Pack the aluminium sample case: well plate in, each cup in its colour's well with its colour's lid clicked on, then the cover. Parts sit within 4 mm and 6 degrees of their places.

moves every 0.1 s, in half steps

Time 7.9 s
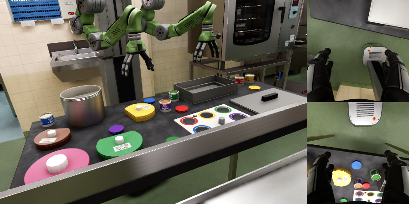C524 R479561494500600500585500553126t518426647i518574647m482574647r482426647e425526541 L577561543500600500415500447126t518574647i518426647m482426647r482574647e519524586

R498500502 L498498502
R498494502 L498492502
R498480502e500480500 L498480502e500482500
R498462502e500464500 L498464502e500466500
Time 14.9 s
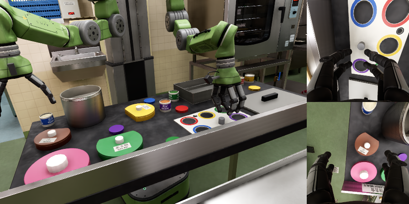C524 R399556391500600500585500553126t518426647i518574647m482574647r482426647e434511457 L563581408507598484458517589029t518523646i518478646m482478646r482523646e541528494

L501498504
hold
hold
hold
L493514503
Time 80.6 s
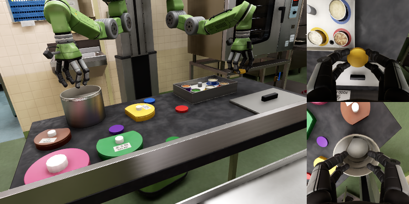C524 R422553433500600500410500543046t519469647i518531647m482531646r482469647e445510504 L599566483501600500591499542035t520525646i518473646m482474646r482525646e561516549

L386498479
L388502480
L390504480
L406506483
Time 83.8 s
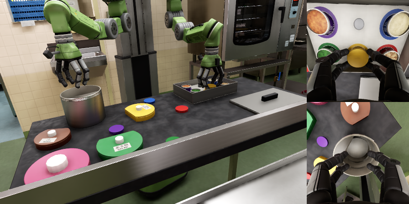C524 R422553433500600500410500543046t519469647i518531647m482531646r482469647e445510504 L566581477500600500591500542042t520529646i518471646m482471646r482529646e546523552

Lt499508500i500494500m500493500r500507500
Lt499505500i500493500m500493500
Lt499502501i500497501m500496501
Lr500501501
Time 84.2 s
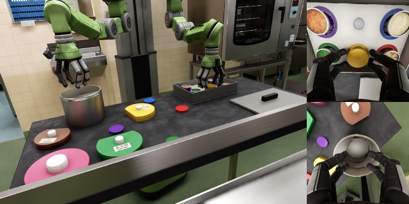C524 R422553433500600500410500543046t519469647i518531647m482531646r482469647e445510504 L566582477500600500591500542054t519535646i518464646m482464647r482535646e546523552

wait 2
Lm500501500
hold
L500496502
L500476502
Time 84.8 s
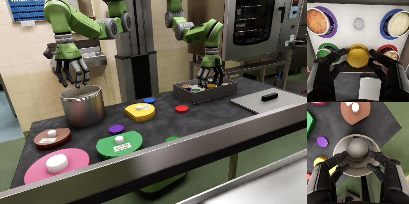C524 R422553433500600500410500543046t519469647i518531647m482531646r482469647e445510504 L566581477500600500591500542054t518535647i518465647m482465647r482535647e546522552

L493456503
L460454499
L422466494
L400480492e469494494
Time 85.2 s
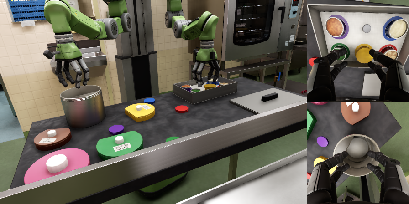C524 R422553433500600500410500543046t519469647i518531647m482531646r482469647e445510504 L557573477500600500591500542054t518535647i518465647m482465647r482535647e544519553

L394490489e469498492
L394496489e467496490
L396498489e468494488
L396500491
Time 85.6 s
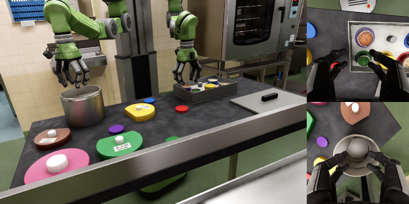C524 R422553433500600500410500543046t519469647i518531647m482531646r482469647e445510504 L535572474501600500591499542054t518535647i518465647m482465647r482535647e536518551

L394500493
L394498491
L394498491
L396502491
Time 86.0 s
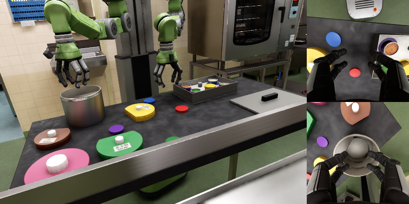C524 R422553433500600500410500543046t519469647i518531647m482531646r482469647e445510504 L512572472501600500591499542054t518535647i518465647m482465647r482535647e528516547

L400508492
L414518492
L432526494
L460534499
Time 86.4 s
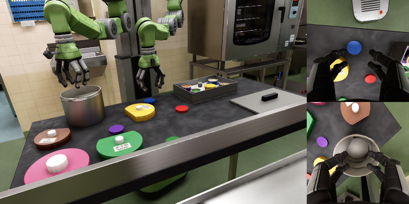C524 R422553433500600500410500543046t519469647i518531647m482531646r482469647e445510504 L493576470501600500591499542054t518535647i518465647m482465647r482535647e520514542

L484538501
L498526502
L502510502
hold
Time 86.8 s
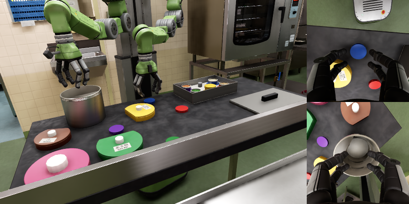C524 R422553433500600500410500543046t519469647i518531647m482531646r482469647e445510504 L491582470500600500591500542054t518535647i518465647m482465647r482535647e519516542

hold
hold
L502518502
L501538504
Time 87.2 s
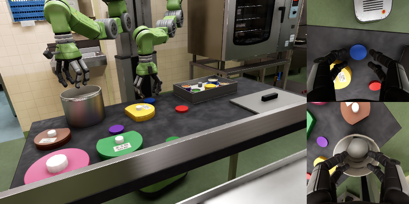C524 R422553433500600500410500543046t519469647i518531647m482531646r482469647e445510504 L491584470500600500591500541054t518535647i518465647m482465647r482535647e519517542

L501546504
L502540502
L502526502
hold
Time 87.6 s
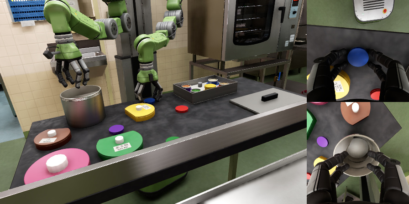C524 R422553433500600500410500543046t519469647i518531647m482531646r482469647e445510504 L491591470500600500591500542054t518535647i518465647m482465647r482535647e519519542

L499502504
hold
L501502504t500494500i500506500m500506500r500494500
Lt500489500i500511500m500511500r500488500
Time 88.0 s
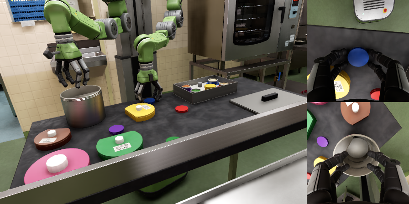C524 R422553433500600500410500543046t519469647i518531647m482531646r482469647e445510504 L491591470500600499591500542049t518532647i518467647m482467647r482534647e519519542

Lt500488500i500512500m500513500r500488500
Lt500499499i500502499m500503499r500498499
Lt500490496i500515495m500515495r500489496
Lt500480492i500528489m500528489r500475490
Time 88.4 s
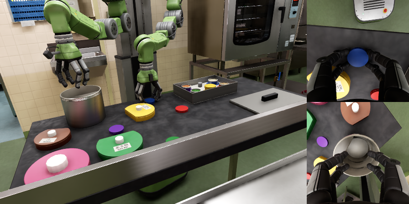C524 R422553433500600500410500543046t519469647i518531647m482531646r482469647e445510504 L491592470500600500591500542039t519528646i518472646m482473646r482527646e519519542

Lt500473489i500536484m500536484r500466485
Li500534485r500467486
Li500534486
Lt499475491m500533486
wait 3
L500476502
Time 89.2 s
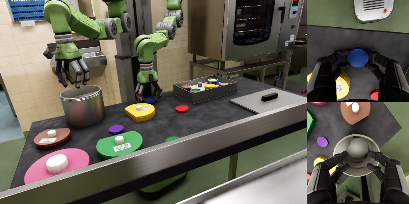C524 R422553433500600500410500543046t519469647i518531647m482531646r482469647e445510504 L491590470500600500591500542036t519526646i518473645m482474646r482526645e519519542

L502450502
L504420503
L515404509
L541410520
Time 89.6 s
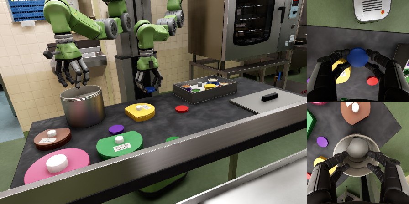C524 R422553433500600500410500543046t519469647i518531647m482531646r482469647e445510504 L493575471500600499591501541036t519526646i518473645m482474646r482526645e520515543

L571430533e533494532
L592458541
L602478545
L606490546
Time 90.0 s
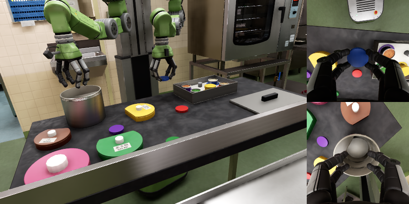C524 R422553433500600500410500543046t519469647i518531647m482531646r482469647e445510504 L513567479499600499591501542036t519526646i518473645m482474646r482526645e529515553

L606496546
L604500545
L606500546
L606500546
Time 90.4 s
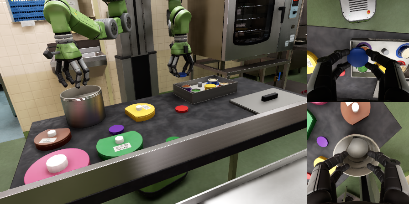C524 R422553433500600500410500543046t519469647i518531647m482531646r482469647e445510504 L535567488499600499591501541036t519526646i518473645m482474646r482526645e536518563

L605500548
L605500548
L606500546e518514526
L604502545
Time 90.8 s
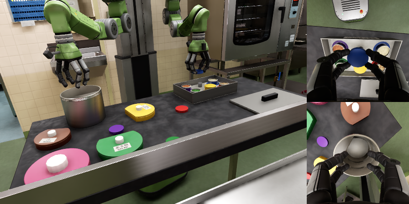C524 R422553433500600500410500543046t519469647i518531647m482531646r482469647e445510504 L557567497499600499591501541036t519526646i518473645m482474646r482526645e541519570

L600504545i501534486m501534486r501468487
L585504538i501534485m501534485r501468487
L566510530i501534485m501534485r501468487
L545518520i501534486m501533486r501468487
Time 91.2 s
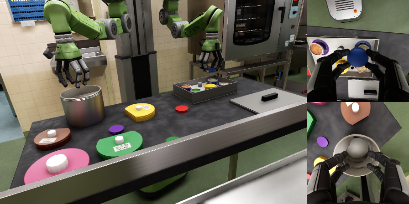C524 R422553433500600500410500543046t519469647i518531647m482531646r482469647e445510504 L573569503499600500591501541036t519526646i518473645m482474646r482526645e544521573

L530522514t499475490i501534486m501533486r501468487
L515516509i501534485m501534485r501468487
Li501534485m501534485r501468487
Li501534485m501534485r501468487
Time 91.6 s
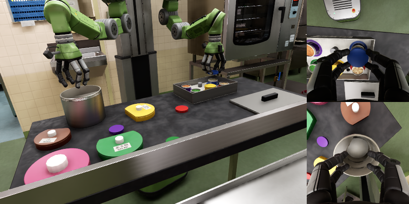C524 R422553433500600500410500543046t519469647i518531647m482531646r482469647e445510504 L576571504500600500591500541036t519526645i518473645m482474646r482526645e544523573

Li502534486m502533486r502468487
L500500502i502534485m502533485r502468487
Li502534485m502534485r502468487
Li502534485m502534485r502468487
Li502534485m502533485r502468487
L502508502i502534485m502533485r502468487
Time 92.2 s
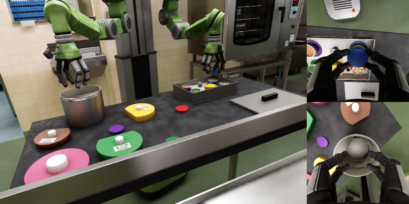C524 R422553433500600500410500543046t519469647i518531647m482531646r482469647e445510504 L576572504500600500591500542036t519526645i518473645m482474645r482526645e544523573

L502528500i502534485m502533485r502468487
L502538500i502534486m502533486r502468487
L500538502i502534486m502533486r502468487
L500530502i502534485m502533486r502468487
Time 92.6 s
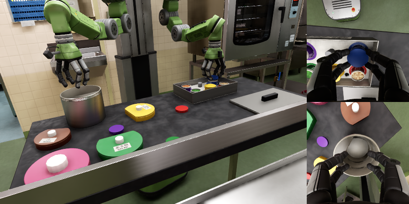C524 R422553433500600500410500543046t519469647i518531647m482531646r482469647e445510504 L576579504500600500591500542036t519526645i518473645m482474645r482526645e544526573

L500524502i502534485m502533486r502468487
L502520502i502534485m502533486r502468487
L501522504i502534486m502533486r502468487
L499528504i502534486m502533486r502469487
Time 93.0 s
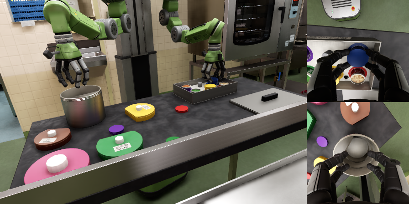C524 R422553433500600500410500543046t519469647i518531647m482531646r482469647e445510504 L576582504500600499591500541036t519526645i518473645m482474645r482526645e544528573

L499536504t499476491m500534485r500467486
L499538504502500500500
L501538504
L501526504
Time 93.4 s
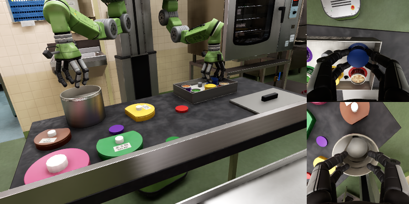C524 R421553434500600500410500543046t519469647i518531647m482531646r482469647e445510504 L576582504501600499591500541036t520526645i518474645m482475645r482526645e544528573

L501502506
L501494506t499487497i500518495m500518495r500482495
L501498504t500501500i500501500m500501500r500499500
L499500504i500499500m500500499r500501500
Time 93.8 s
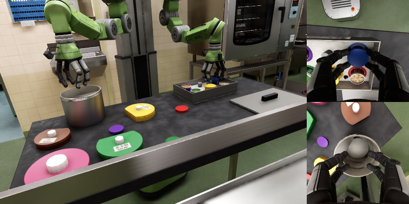C524 R423553433500600500410500543046t519469647i518531647m482531646r482469647e445510504 L577581504500600500591500541039t520528646i518472646m482473646r482527646e544527574

Lt500501500m500499500
Lt500501500i500499500m500499500r500501500
Lt500502500i500498500m500499500r500501500
Lt500505500i500495500m500494500r500506500
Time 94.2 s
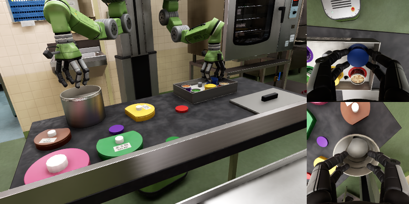C524 R422553433500600500410500543046t519469647i518531647m482531646r482469647e445510504 L576581504500600500591500541043t520530646i518470646m482471646r482529646e544527574

Lt499507500i500493500m500493500r500507500
Lt499504501i500494501m500493501r500506501
Li500497501m500497501r500506501
Lr500506501
Lr500506501
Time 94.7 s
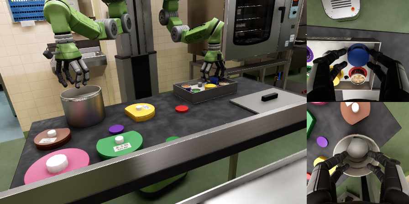C524 R422553433500600500410500543046t519469647i518531647m482531646r482469647e445510504 L576581504500600500591500541054t519535647i518464646m482465646r482532646e544527574

Li500501500r500506501
Lr500506501
Lr500506501
hold
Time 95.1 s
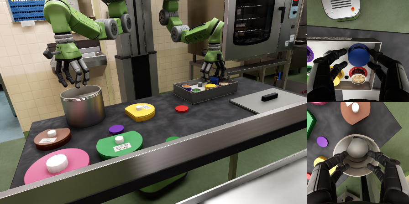C524 R422553433500600500410500543046t519469647i518531647m482531646r482469647e445510504 L576581504501600500591500541054t519535647i518465646m482465646r482534647e544527574

R513498494500496500500t500496500i500504500m500504500r500496500 L501486504r500506500
R536500480500490500500 L501462504
R561500464498484500500 L518438501r500502500
R582500452498480500500 L545426498r500497500
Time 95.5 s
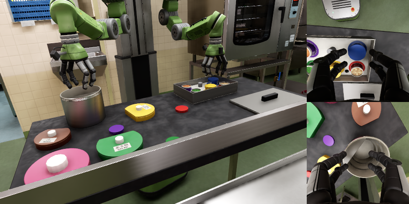C524 R434554426500600500406500534054t519465647i518535647m482535646r482466647e447510499 L580570504500600500591500541054t519535647i518465646m482465646r482539647e546523571

R594502444500476500500 L572434495
R596506442500476500500 L595456491
R591516445498476500500 L609476493
R582532450498478500500 L614490498r500499500
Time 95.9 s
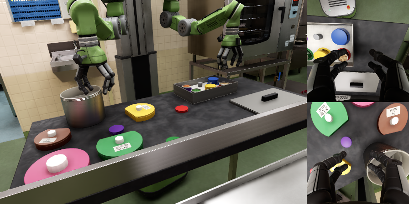C524 R450557414500600501402499519054t519465647i518535647m482535646r482466647e452509491 L599564502500600500591500541054t519535647i518465646m482465646r482536647e553519564

R566548461498482500500 L609496516
R547556474498488498500 L603498539
R529560485496492497500 L590500565
R518564493 L576500583
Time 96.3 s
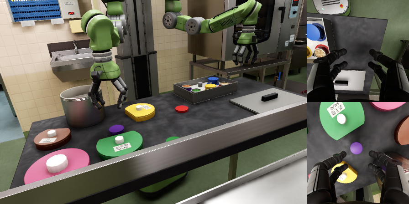C524 R460569408500600501401500510054t519465647i518535647m482535646r482466647e456513485 L620564511499600500591501541054t519535647i518465646m482465646r482536647e564517562

R509564497498498500500 L562500597
R504558499498498500500 L550498603
R502542500 L542500605
R500520502 L535500608
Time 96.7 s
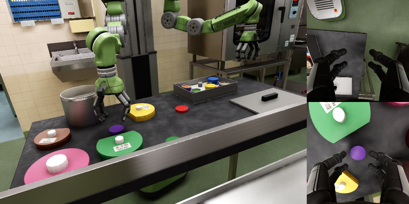C524 R461580408500600500400500509054t519465647i518535647m482535646r482466647e457518485 L631564532500600499591501541054t519535647i518465646m482465646r482536647e566519569

L527500598
L518498579
L511498551
L504500523
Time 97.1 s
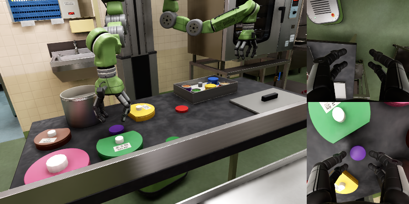C524 R461580408500600500400500509054t519465647i518535647m482535646r482466647e457519485 L635564547500600499591500541054t519535647i518465646m482465646r482536647e566520575

hold
hold
hold
hold
hold
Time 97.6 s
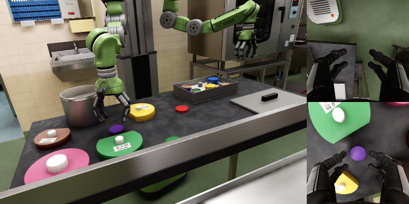C524 R461580407500600500400500509054t519465647i518535647m482535646r482466647e457519485 L635564546500600500591500541054t519535647i518465646m482465646r482536647e566520575

R499498504
hold
hold
hold
R500522502
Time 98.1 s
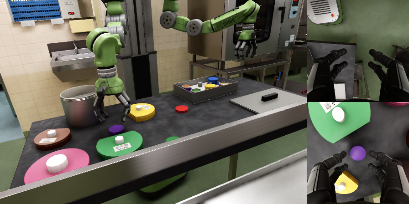C524 R461580408500600500400500509054t519465647i518535647m482535646r482466647e457519485 L635564546500600500591500541054t519535647i518465646m482465646r482536647e566520575

R499546504 L500498502
R499556504
R500548502
R500530502
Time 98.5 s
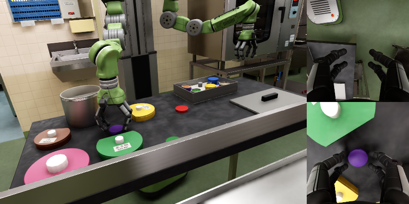C524 R461590408500600500400500509054t519465647i518535647m482535646r482466647e457522485 L635564546500600500591500541054t519535647i518465646m482465646r482536647e566520575

R500512502
R498504502t500503500i500497500m500497500r500503500
Rt500508500i500491500m500492500r500508500
Rt500512500i500488500m500488500r500512500
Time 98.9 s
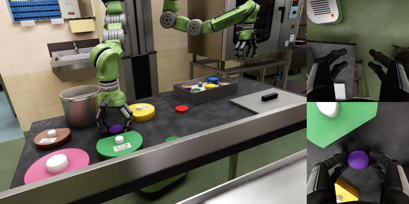C524 R461591408500600500400500509049t519468647i518533647m482533646r482467647e457522485 L635564547500600500591500541054t519535647i518465646m482465646r482536647e566520575

Rt500511500i500488500m500488500r500512500
Rt500506498i500491498m500490498r500510498
Rt500515494i500477492m500477492r500523492
Rt500524490i500464484m500464484r500535484
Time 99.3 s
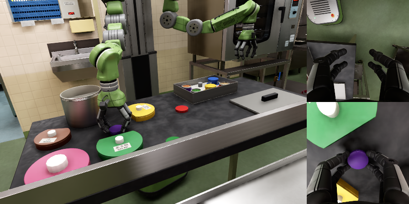C524 R461591408500600500400500509037t519474646i518527647m482527647r482473647e457522485 L635564546500600500591500541054t519535647i518465646m482465646r482536647e566520575

R499504504t500525490i500464484m500464484r500536484
Ri500465484
Rr500534485
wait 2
R499478504
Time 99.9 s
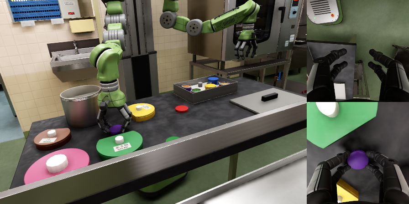C524 R461591408500600500400500509035t520475646i518526646m482526646r482474646e457523485 L635564546500600500591500541054t519535647i518465646m482465646r482536647e566520575

R497448504
R498410502
R500386502
R500374502
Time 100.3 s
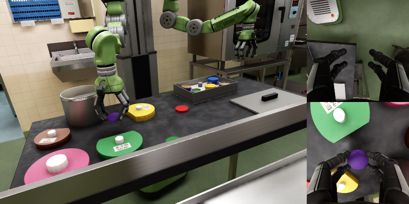C524 R461575408500600499400500509035t520475646i518526646m482526646r482474646e457518486 L635564546500600500591500541054t519535647i518465646m482465646r482536647e566520575

R505378507
R534406526502494500500
R568440551502488500500
R589468567502484500500
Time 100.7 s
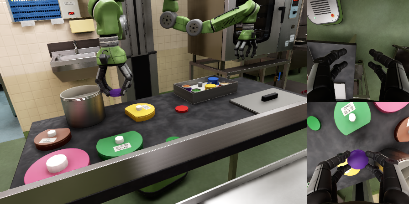C524 R468555413500600499400500505035t520475646i518526646m482526646r482474646e459510488 L635564546500600500591500541054t519535647i518465646m482465646r482536647e566520575

R600486577502484500500
R601496579502484500500
R599500581502484498500
R597500583502482498500
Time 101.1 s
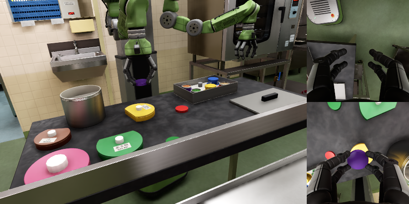C524 R489554428500600499400500493035t520475646i518526646m482526646r482474646e466511500 L635564546500600500591500541054t519535647i518465646m482465646r482536647e566520575

R594500586502482500500
R589500591502482500500
R586500595500482498500
R582500598500482498500
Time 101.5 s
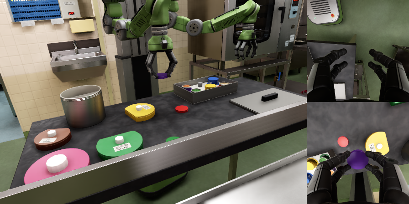C524 R509554446499600499402499480035t520475646i518526646m482526646r482474646e469513510 L635564546500600500591500541054t519535647i518465646m482465646r482536647e566520575

R577500601502484498500t498523491i501466485m501466485r501534485
R573500603502484498500i501466485m501466485r501534485
R569502604502482498500i501466485m501466485r501534485
R565510603502482498500i501466485m501465485r501534485
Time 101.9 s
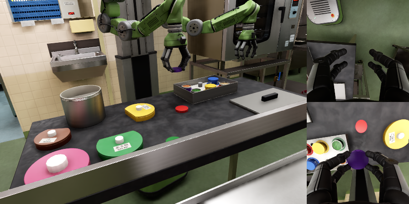C524 R525554468500600499405499468035t519475646i518526646m482526646r482474646e471514518 L635564546500600500591500541054t519535647i518465646m482465646r482536647e566520575

R560520596502486498500i501466485m501465485r501534485
R547530576502490500500i501466485m501465485r501534485
R531538552500492500500i502466485m502465485r502534485
R519544532500494498500i502466485m502465485r502534485
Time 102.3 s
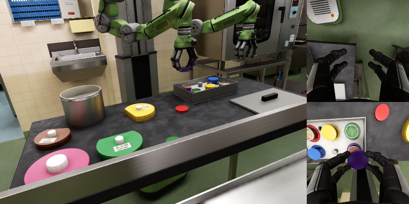C524 R536560484499600499408499460035t519475646i518526646m482526646r482474646e473519523 L635564546500600500591500541054t519535647i518465646m482465646r482536647e566520575

R510548522i502466485m502465485r502534485
R504548513502498498500i502466485m502465485r502534485
R501542506i502466485m502465485r502534485
R500526502i502466485m502465485r502534485
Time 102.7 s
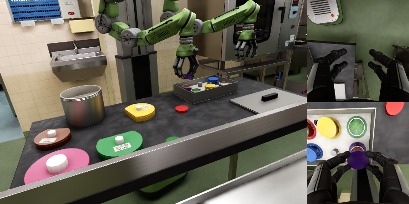C524 R538570487500600500409500458035t519475646i518526646m482526646r482474646e473524524 L635564546500600500591500541054t519535647i518465646m482465646r482536647e566520575

Ri502466484m502465484r502534485
Ri502466484m502465484r502534485
Ri502466485m502465485r502534485
Ri502466485m502466485r502534485
Ri502466485m502465485r502534485
Ri502466485m502465485r502534485
Ri502466485m502465485r502534485
Ri502466485m502465485r502534485
R496500499i502466485m502465485r502534485
Ri502466485m502465485r502534485
Ri502466485m502465485r502534485
